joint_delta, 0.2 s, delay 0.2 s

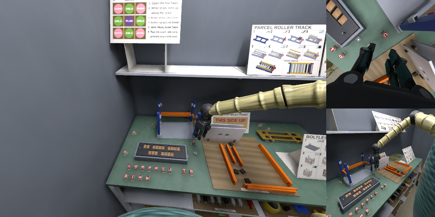R joints 120 37 39 109 105 54 18, 709 -214 169, 1 0 -100, 61 -79 1, 39. Torso joints 790. Base. Camera 138 8 805, 81 8 -58, 10 -100 0

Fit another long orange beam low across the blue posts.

R552607402561447476661500 B500500500
